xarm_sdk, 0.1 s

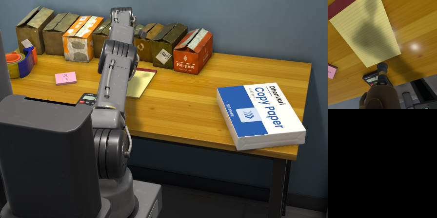R 705 189 90, 0 0 -100, -21 -98 0, 40. Base. Camera -871 -465 1001, 80 26 -54, 30 -95 -3
arm.set_servo_cartesian([704.7, 188.9, 89.7, 179.9, 0.0, -12.3])
arm.set_gripper_position(850)
base.move(0.0, 0.0, 0.0)

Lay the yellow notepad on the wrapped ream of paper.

arm.set_servo_cartesian([704.7, 188.9, 85.1, 179.9, 0.0, -12.3])
base.move(0.0, 0.2, 0.0)
